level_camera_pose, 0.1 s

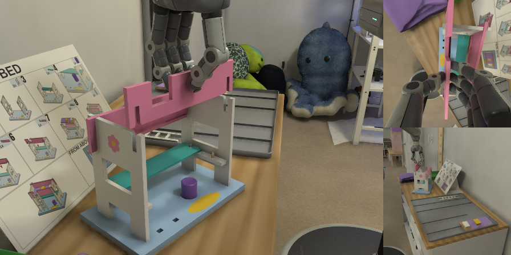R -3 156 590, -5 100 3, -76 -6 65, 3, tips 0 -14 175, 30 12 178, 0 13 177, -30 13 178. Base. Camera 429, 0 39 92, 100 -1 0
R499539398495600503424494565003t500500500i500500500m500500500r500500500 B500500500

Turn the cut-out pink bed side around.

R499539397495600503424494565000t500512495i500493497m500495498r500493498
